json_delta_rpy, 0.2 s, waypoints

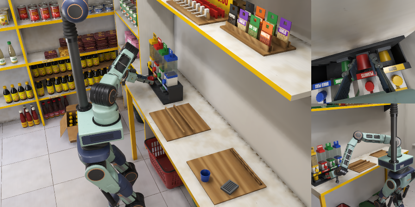R 379 575 57, 89 10 -45, -11 99 0, 43. Base. Camera -9 -1430 1226, 17 81 -56, 97 -23 -3

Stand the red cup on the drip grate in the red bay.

{"arm": {"position": {"x": 0.8, "y": -0.7, "z": 0.3}, "rotation": {"roll": 0.2, "pitch": -0.4, "yaw": 0.7}, "grip": 0.30}}
